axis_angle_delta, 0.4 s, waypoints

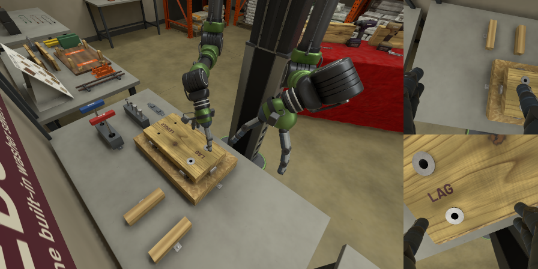R 460 73 960, 0 0 -100, -34 -94 0, 121, tips 0 -70 146, 12 68 147, -12 68 147. L 509 328 1132, 47 4 -88, 9 -100 0, 126, tips 0 75 145, 12 -73 147, -12 -74 147. Base. Camera 834 429 1525, -49 -47 -73, -71 71 2

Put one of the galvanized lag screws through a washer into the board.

right position: 1.1 -8.3 1.0; rotation: -0.33 -0.94 0.10 6.0; gripper: 8.6; thumb: 0.0 1.9 0.0; index: 0.0 -1.9 0.0; middle: 0.0 -1.9 0.0
left position: 0.0 0.0 0.0; thumb: 0.0 0.0 0.0; index: 0.0 0.0 -0.1; middle: 0.0 0.0 0.0
base: 0.0 0.0 0.0
